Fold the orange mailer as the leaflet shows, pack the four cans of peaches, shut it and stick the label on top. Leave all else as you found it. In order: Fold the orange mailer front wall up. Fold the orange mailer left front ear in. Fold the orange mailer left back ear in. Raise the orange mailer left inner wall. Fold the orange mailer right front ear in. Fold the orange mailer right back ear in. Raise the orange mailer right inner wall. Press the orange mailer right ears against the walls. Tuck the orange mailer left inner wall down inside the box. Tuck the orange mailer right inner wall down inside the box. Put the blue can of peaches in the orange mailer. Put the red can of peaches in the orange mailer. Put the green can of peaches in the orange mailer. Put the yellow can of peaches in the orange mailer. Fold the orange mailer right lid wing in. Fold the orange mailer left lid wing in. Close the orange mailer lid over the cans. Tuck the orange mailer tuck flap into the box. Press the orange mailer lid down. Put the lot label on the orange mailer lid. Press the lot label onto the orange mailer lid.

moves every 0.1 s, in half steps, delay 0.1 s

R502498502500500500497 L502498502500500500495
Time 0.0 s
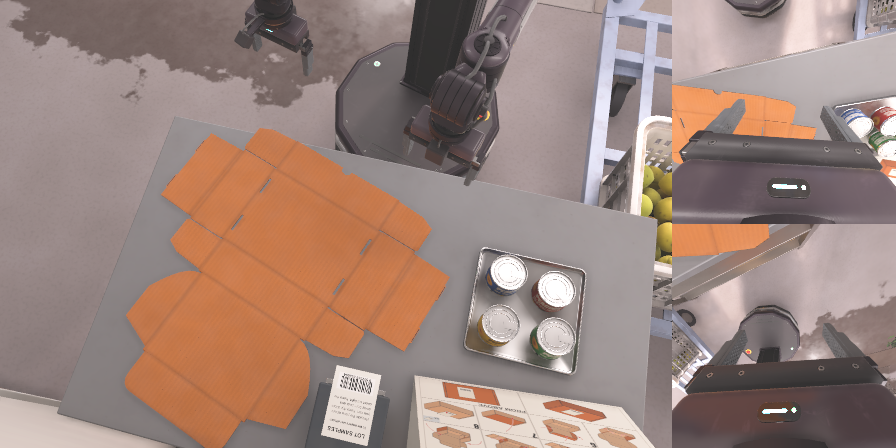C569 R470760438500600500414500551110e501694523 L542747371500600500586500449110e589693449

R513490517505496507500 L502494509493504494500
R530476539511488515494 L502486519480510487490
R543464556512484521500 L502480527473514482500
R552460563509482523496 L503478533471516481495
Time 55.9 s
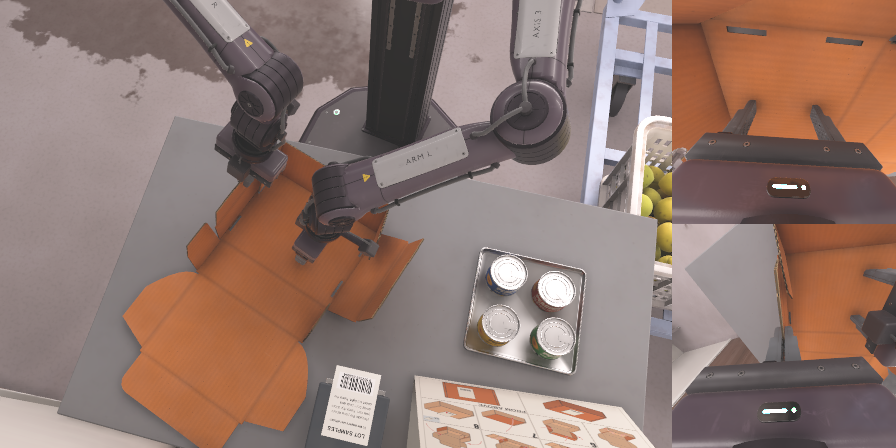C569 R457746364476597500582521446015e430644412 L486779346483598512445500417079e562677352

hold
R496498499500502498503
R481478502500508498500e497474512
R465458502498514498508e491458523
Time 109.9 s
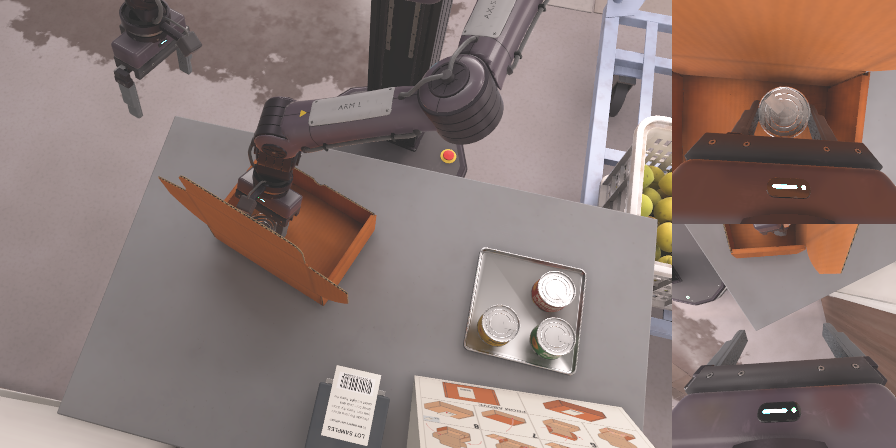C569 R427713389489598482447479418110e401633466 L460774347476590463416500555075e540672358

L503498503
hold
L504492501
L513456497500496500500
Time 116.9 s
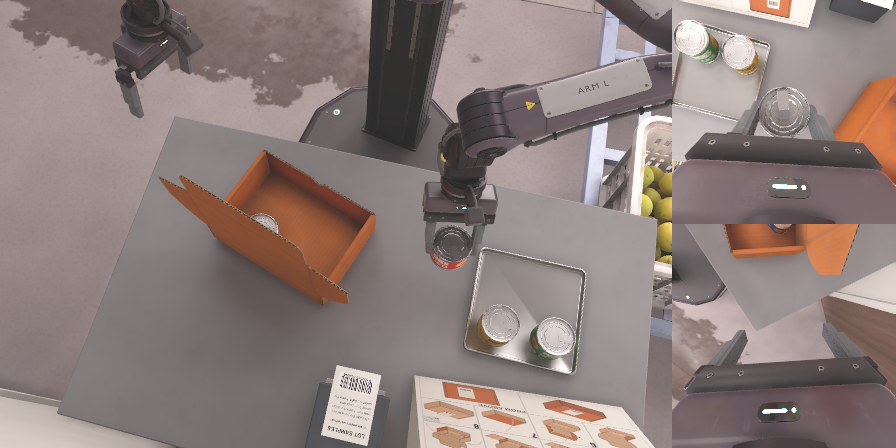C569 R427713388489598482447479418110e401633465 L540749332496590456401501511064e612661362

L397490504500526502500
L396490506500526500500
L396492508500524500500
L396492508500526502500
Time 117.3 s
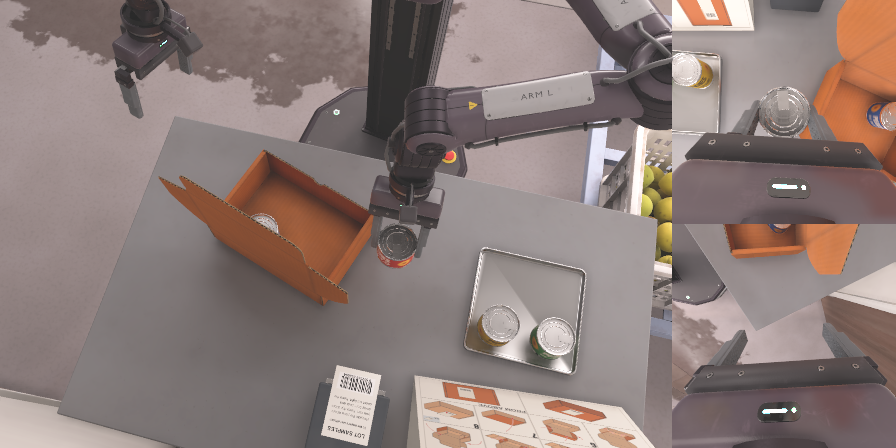C569 R427713388489598482447479418110e401633465 L517748332488590458405501530064e594659354

L396492508500526502500e420494482
L397492510500526502500
L397492510500524502500
L399500511500520500500
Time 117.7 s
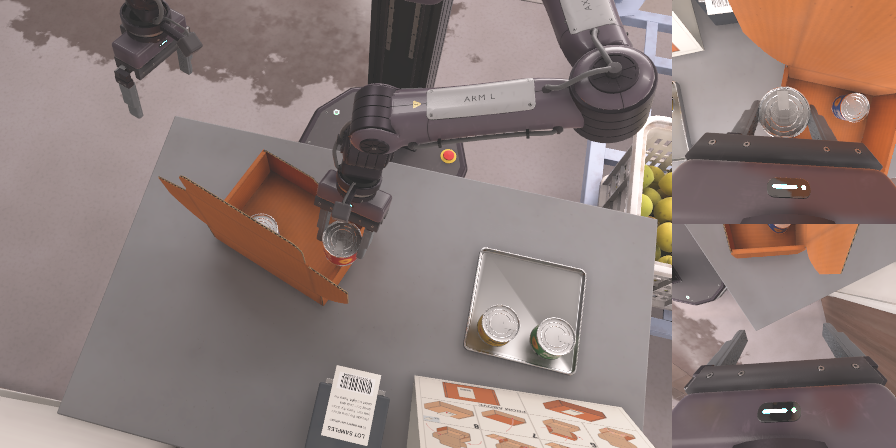C569 R427713389489598482447479418110e401633466 L493747333479590461412500548064e577659350

L408508510500518500500
L445506508
hold
L504496501
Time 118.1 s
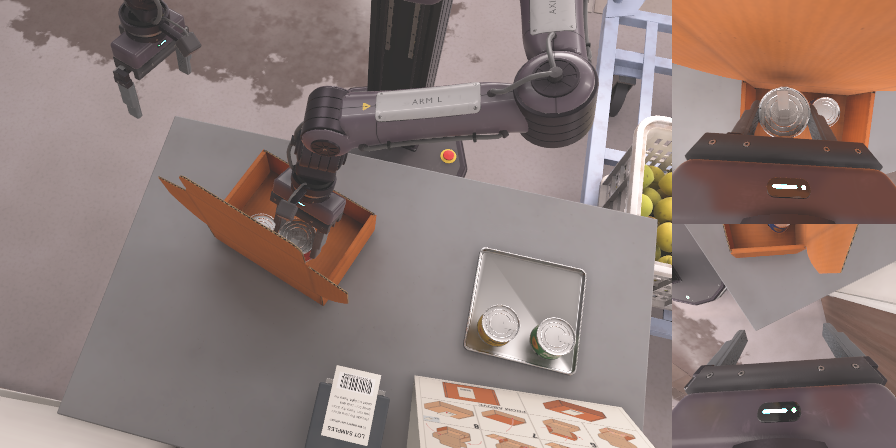C569 R426714389489598482447479418110e401633466 L480749335476590463416500555064e566661350

hold
L504502501
L502526500
L502552500
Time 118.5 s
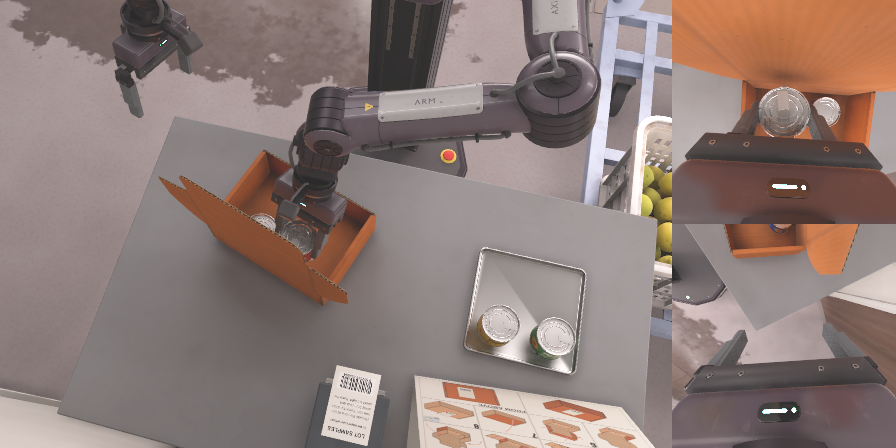C569 R427713389489598482447479418110e401633466 L480751335476590463416500555064e566662350

L504564501
L504564501
L503562503e485530505
L503560503e485528505
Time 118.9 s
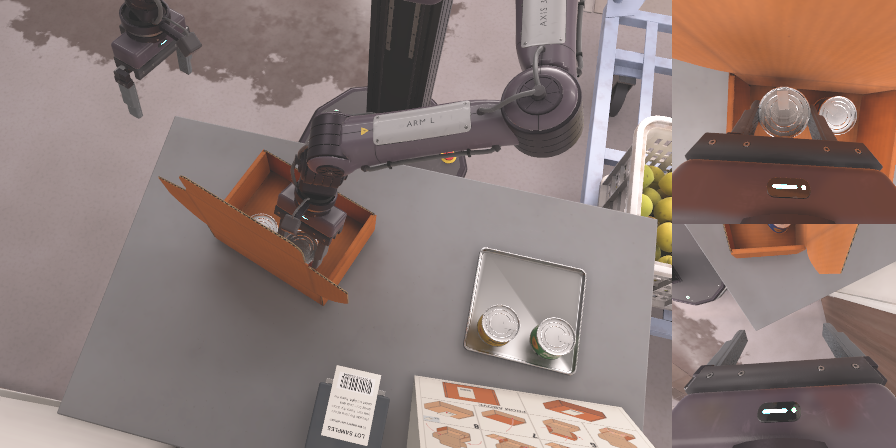C569 R427713388489598482447479418110e401633466 L480766334476590463416500554064e563669351

L502546502
L502530500498500502515
L504514501
L504502501500500500500
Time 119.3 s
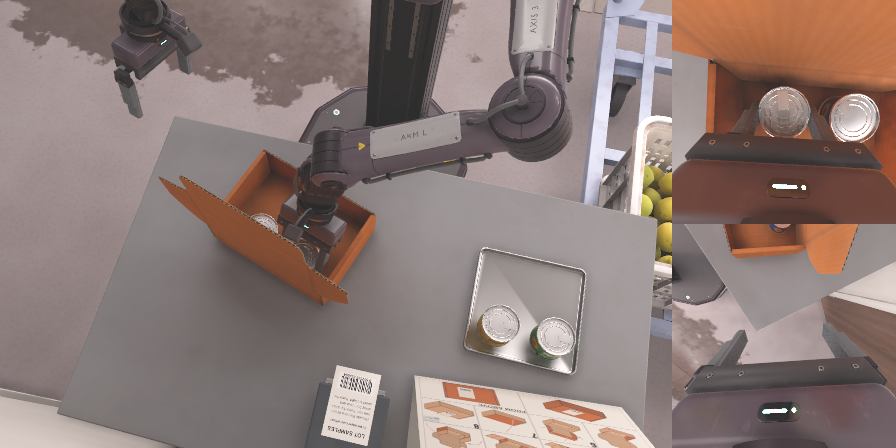C569 R426713389489598482447479418110e401633466 L480774334476589462416501554064e562673351

hold
hold
hold
L504492501
L508456500500504500500
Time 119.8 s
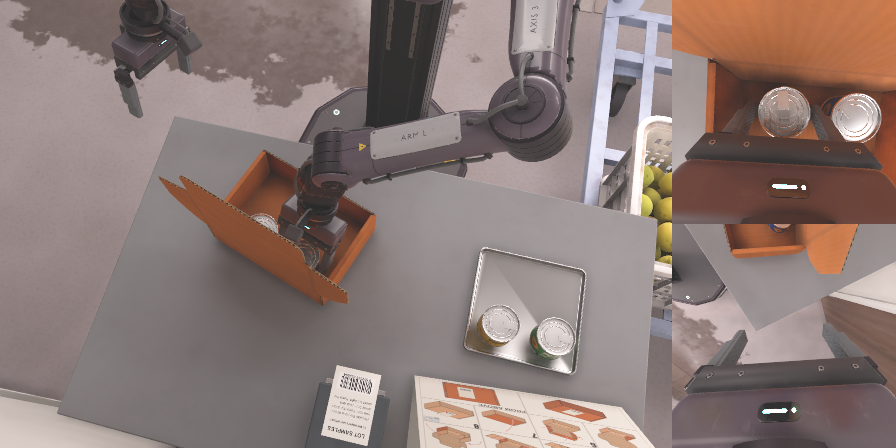C569 R426713389489598482447479418110e401633466 L480773334476590463416500555079e562673351

L517418496500508500500
L534408487500512500500
L551418481500516500503
L572440473500520500500
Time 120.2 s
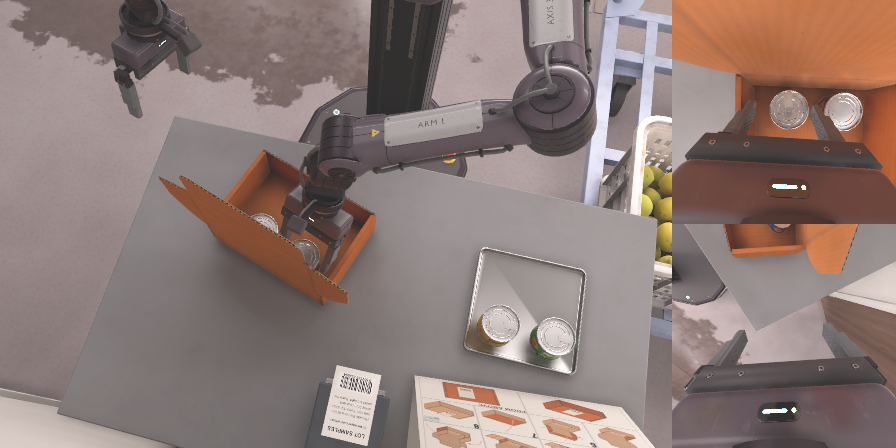C569 R426713389489598482447479418110e401633466 L485757332474590464420501560079e575663350

L585462465500520500500e600468512
L590480462502520500500
L592492463502520500500
L592498463500520500500
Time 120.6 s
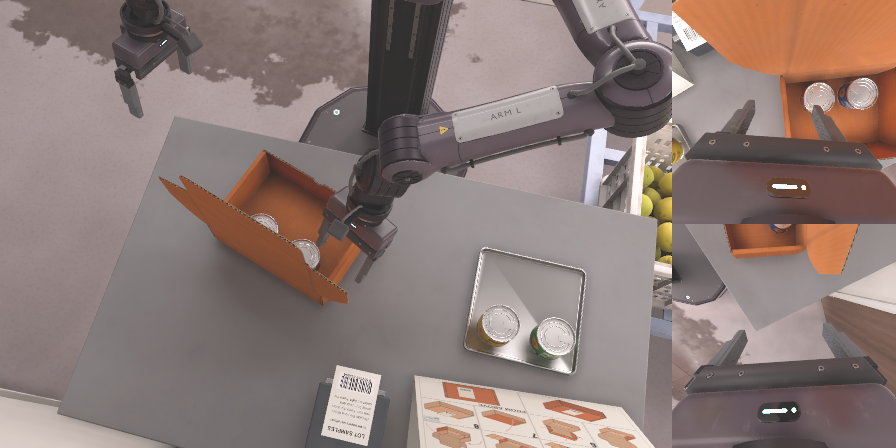C569 R427713389489598482447479418110e401633466 L504750325468590469431500572082e597658355

L592502463500520500500
L594504463500520500500
L594506463500520500503e562498536
L592508465500520500500
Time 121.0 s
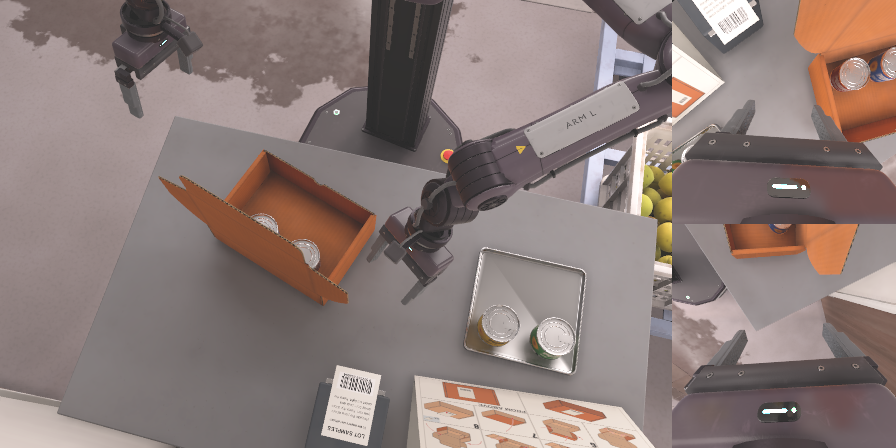C569 R427713389489598482447479418110e401633466 L524751317464590475443500582082e615659363

L591508467500520500500
L595510468500520500500
L595506470500520500500
L596504472500520500500
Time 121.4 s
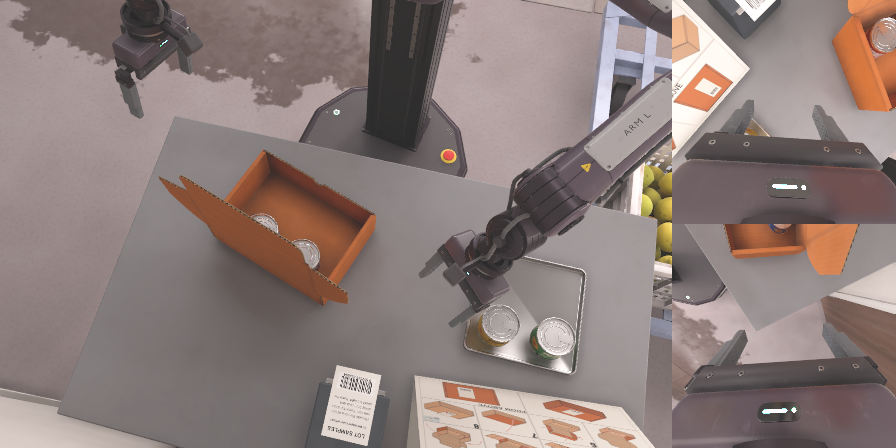C569 R427713388489598482447479418110e401633466 L545753309460590481456500590085e624660371

L596500474498520500500
L597498476498520500500
L597498478500520498503
L597498478500518498500
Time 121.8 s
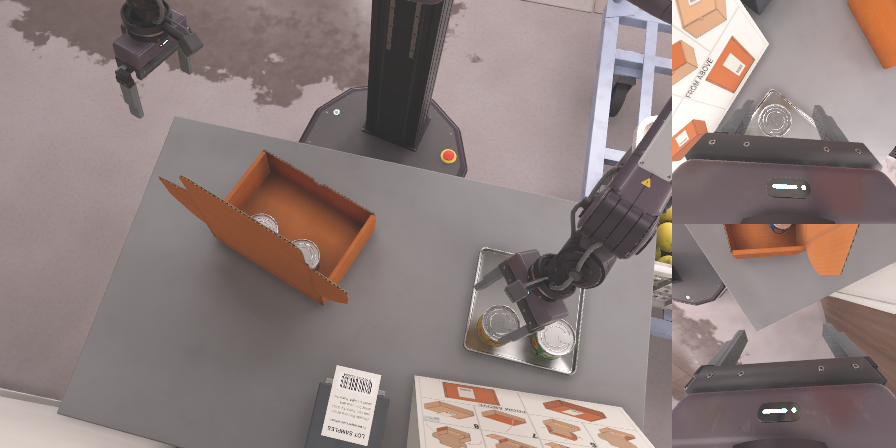C569 R427713388489598482447479418110e401633465 L567753304457589487471500596085e628661376

L595502480500516500500
L590520481
L577532484
L547524492
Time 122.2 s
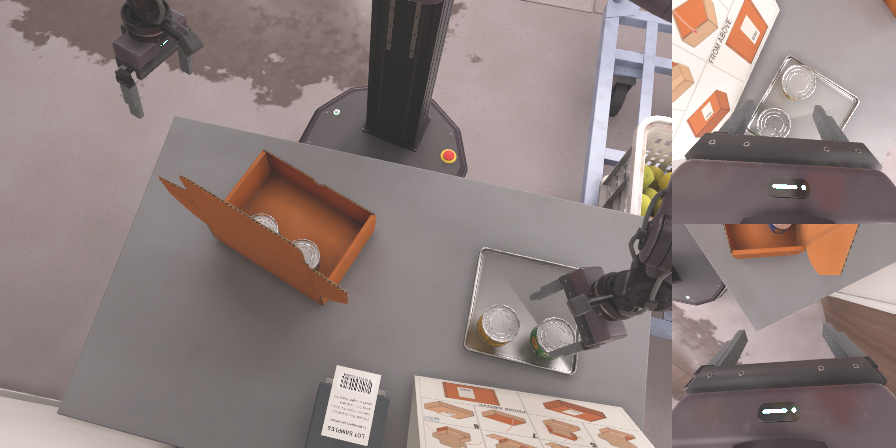C569 R427713388489598482447479418110e401633465 L588756299456589491479500598088e628662375

hold
hold
hold
hold
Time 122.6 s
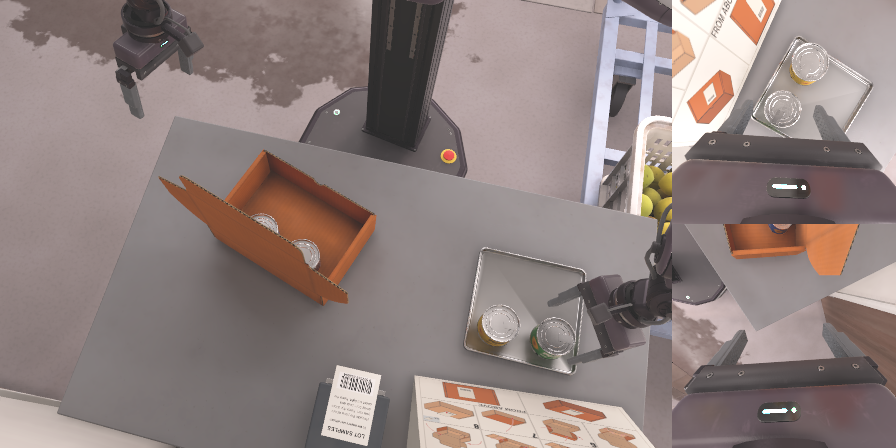C569 R427713388489598482447479418110e401633466 L591758298456590491479500598088e627662375

hold
L500528502
L498560502
L498568502
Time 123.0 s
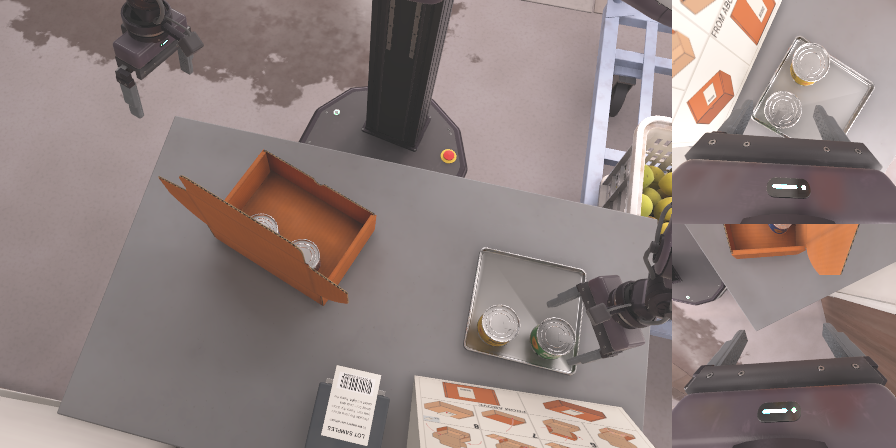C569 R427713389489598482447479418110e401633465 L591763298456590491479500598088e625664372

L498558502
L499532504
L501508504
hold
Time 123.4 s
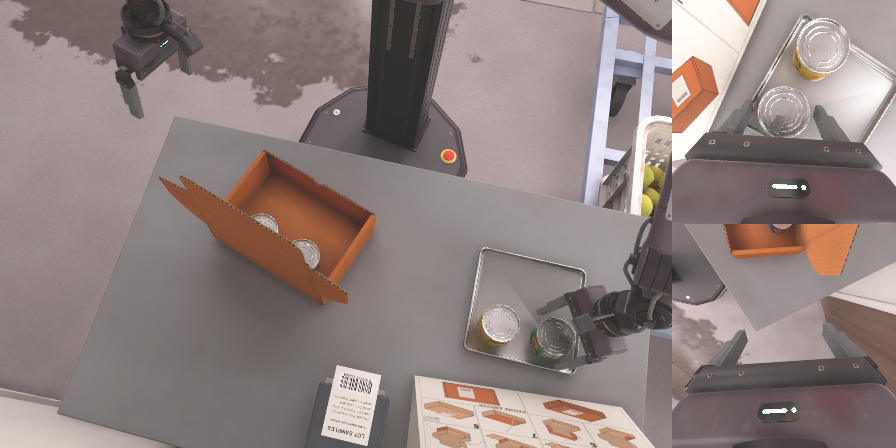C569 R427713388489598483447479418110e401633466 L591774298456590491479500598088e623667370

L499496504498500500460
L500498502500500500460
L500498502500500500460
hold
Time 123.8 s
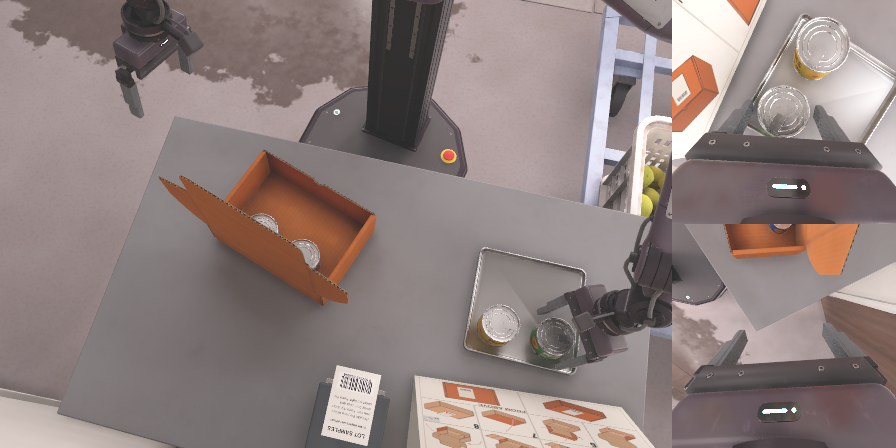C569 R427713388489598482447479418110e401633465 L591773298456589491479500598088e623667370

hold
L500496502500500500460
L500496502500500500460
L500496502500500500490
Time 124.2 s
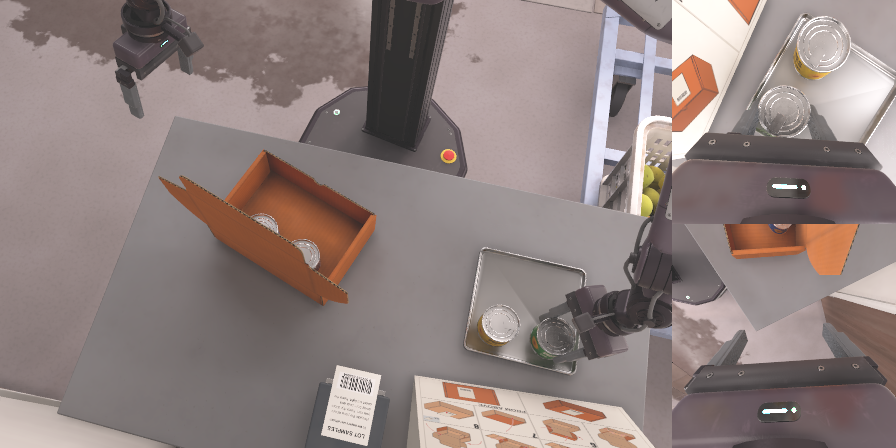C569 R427713388489598482447479418110e401633466 L591773298456590491479500598064e623667370

L497490503500500500490
L491454504500492500490
L484414507498484500500
L468400514500482500500
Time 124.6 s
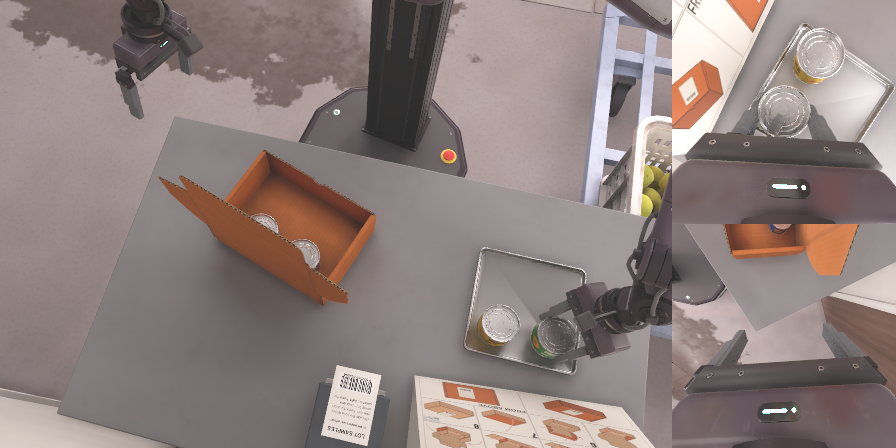C569 R427713388489598483447479418110e401633466 L590764298457590488473501596064e628664375

L451408520500482500500
L431424524500482500500
L418440527502482500500
L412456530502482500500
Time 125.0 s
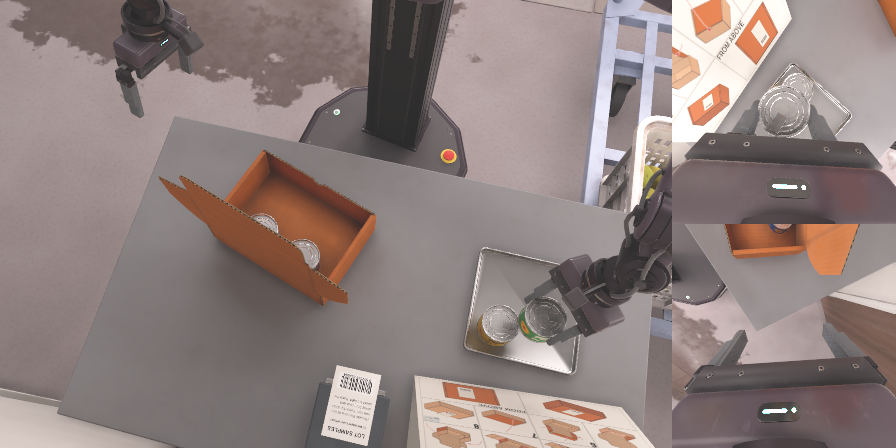C569 R427713389489598482447479418110e401633465 L576748303460590482460500592064e633662381

L409466531500482500500
L407472533500482500500
L404474534500482502500
L404476536500482502500
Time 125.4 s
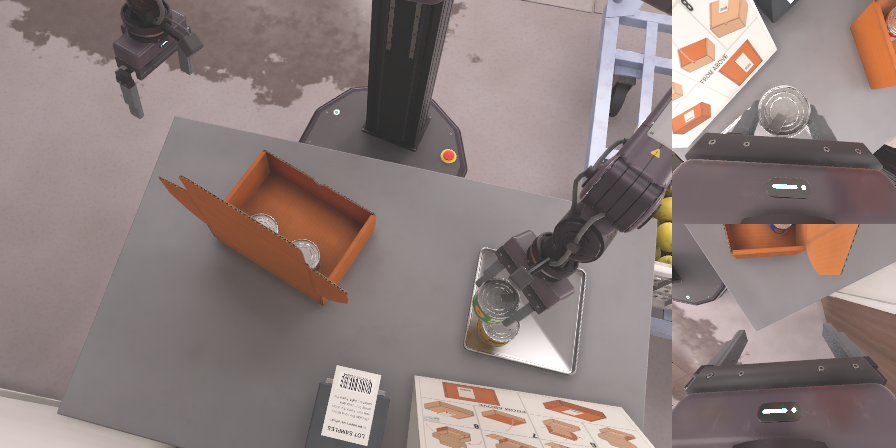C569 R427713388489598482447479418110e401633465 L555742309462590477447500585064e631661378

L407476539500482500500e465482464
L407478541500482500500
L407480541500482500500
L408484545500482500500
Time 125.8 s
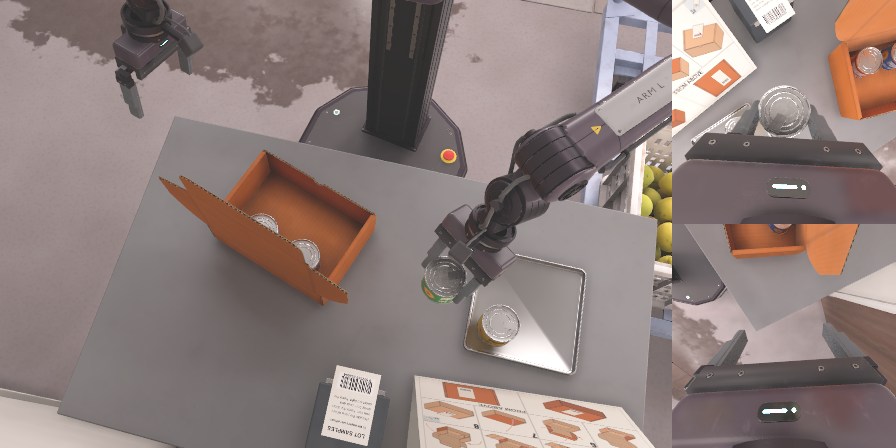C569 R427713388489598482447479418110e401633465 L534738317466590472436500577064e622658370

L412486548500482502500
L414494555500482502500
L418498558500482500500e411486450
L417502560500482500500e402484454
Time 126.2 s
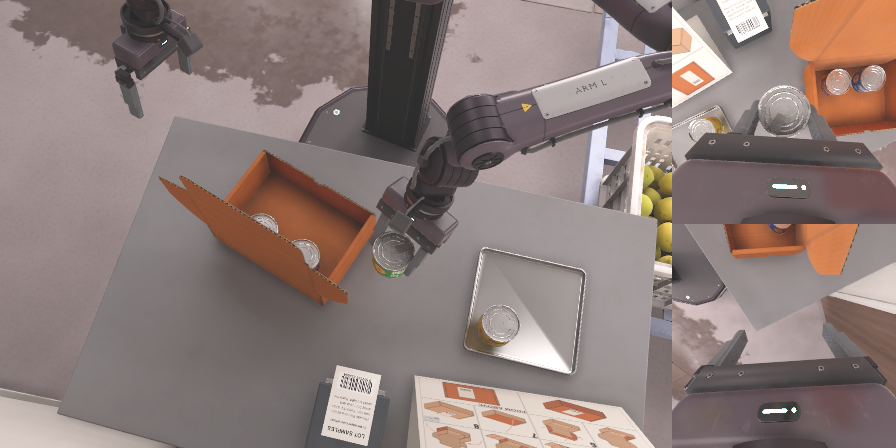C569 R427713388489598482447479418110e401633465 L515736328470590467426500567064e607655359

L421506562500482500500
L422510565500482500500
L424512567500484500500
L426514568500490500500
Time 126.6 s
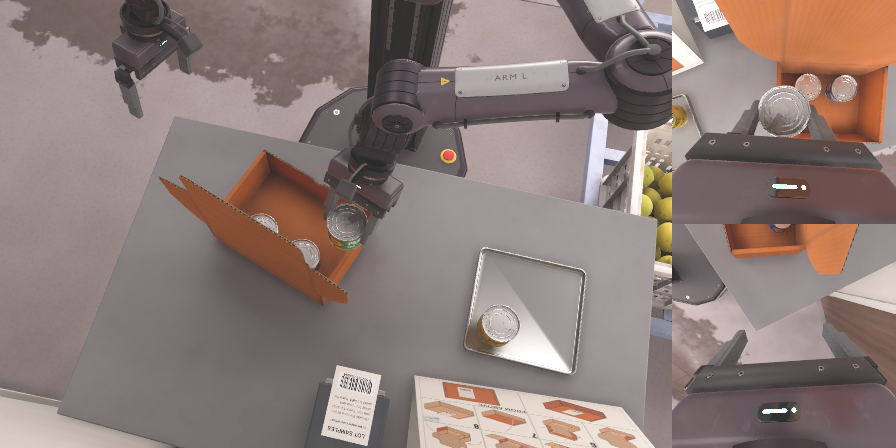C569 R427713388489598482447479418110e401633466 L497739341475590464418500557064e583655351

L426516568
L426518568500498502500e391510503
L426520568e393510511
L430526567
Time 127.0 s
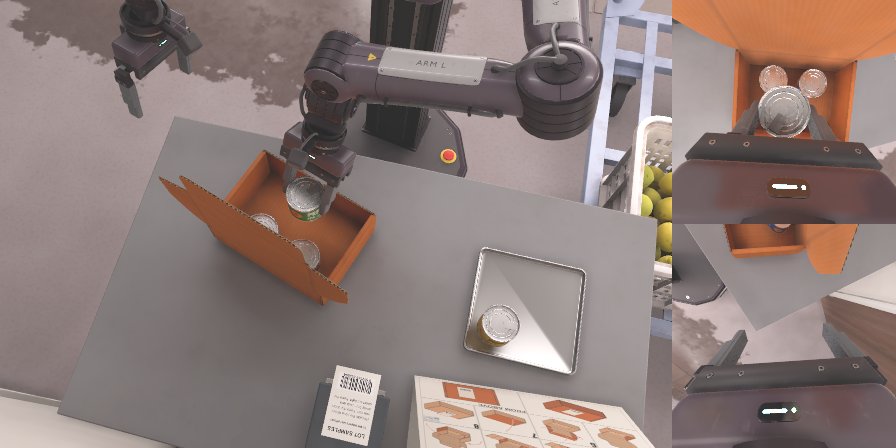C569 R427713389489598482447479418110e401633466 L479743355476590463416500555064e559657351

L438532560
L464520535
L491506512
hold
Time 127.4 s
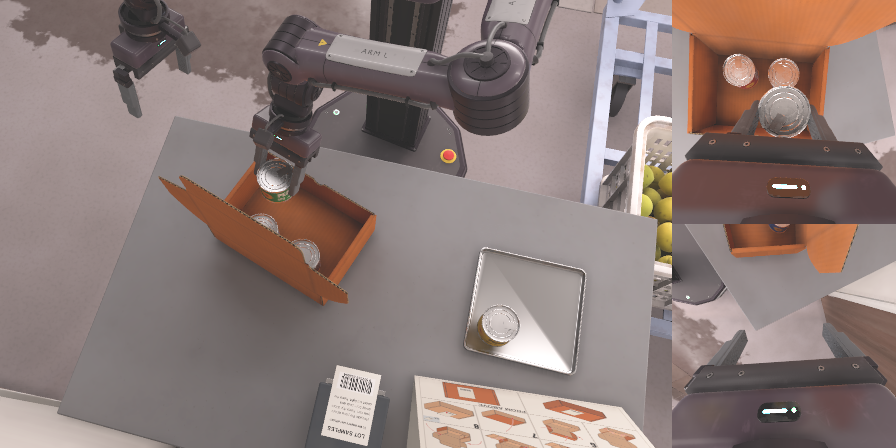C569 R426713389489598482447479418110e401633465 L470748364476590463416500555064e547660355

hold
hold
hold
L502498500
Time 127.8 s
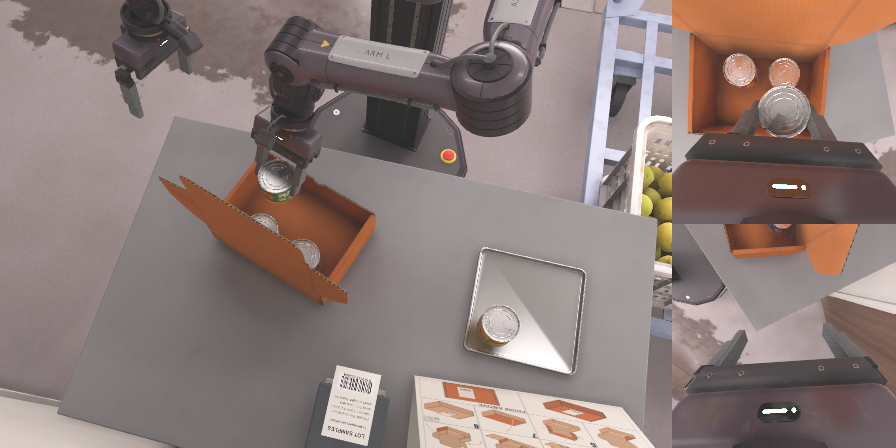C569 R427713389489598482447479418110e401633465 L470748363476590463416500555064e547660354

L504496499
hold
hold
hold
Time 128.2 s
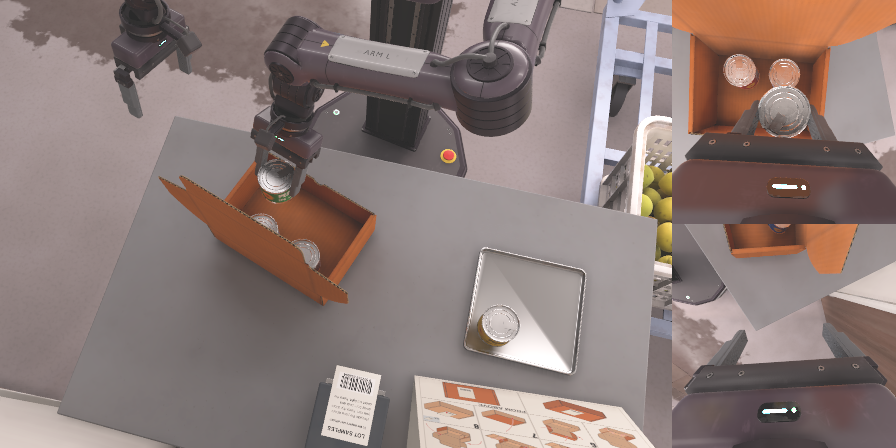C569 R427713389489598482447479418110e401633465 L471748363476590463416500555064e547660354

hold
L503526503
L503556503
L504566501
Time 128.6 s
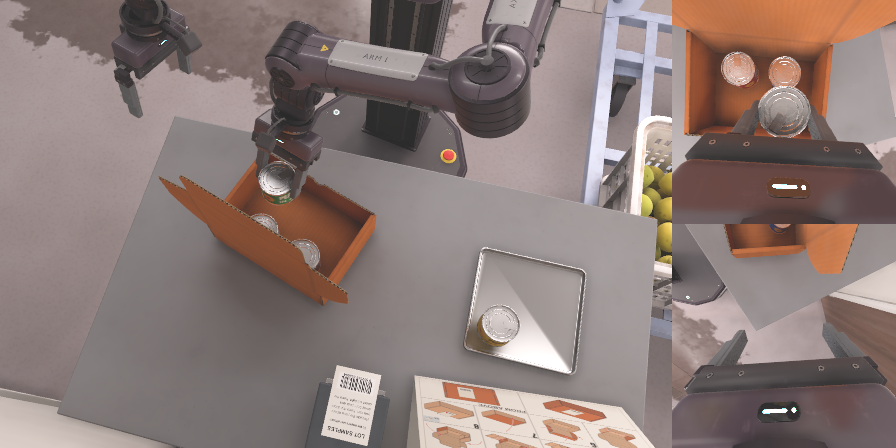C569 R426713389489598482447479418110e401633466 L471755363476590463416500555064e546664355

L502562500500500500500
L503562503
L503560503
L503548503
